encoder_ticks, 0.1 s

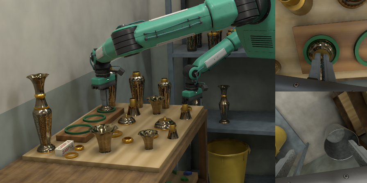R joints 64 27 -105 82 -112 62 -116, 561 -127 746, 0 0 -100, 0 100 0, 110. L joints 72 44 -89 73 81 -75 37, 681 353 898, 0 0 -100, -13 99 0, 4. Torso joints 738. Base. Camera -692 1599 1394, 67 -71 -24, -74 -67 -6
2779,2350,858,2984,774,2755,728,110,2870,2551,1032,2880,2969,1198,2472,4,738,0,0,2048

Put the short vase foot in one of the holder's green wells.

2779,2350,858,2983,774,2755,728,110,2872,2553,1034,2883,2969,1194,2474,0,738,0,0,2048
